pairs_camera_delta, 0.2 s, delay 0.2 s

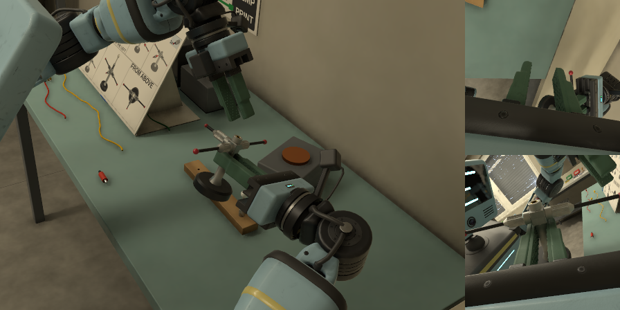R -7 5 791, -71 -54 46, 57 -6 82, 12. L 11 -72 899, 36 91 21, 58 -4 -82, 30. Base. Camera 779, 8 -81 -58

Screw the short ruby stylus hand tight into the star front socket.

R: position x=-34 y=+44 z=+45 rotation rx=+0.2 ry=+13.7 rz=-18.6 grip=-12 | L: position x=+11 y=+39 z=+81 rotation rx=-1.4 ry=-42.2 rz=-3.0 | base forward=+0 left=+0 turn_left=+0.0
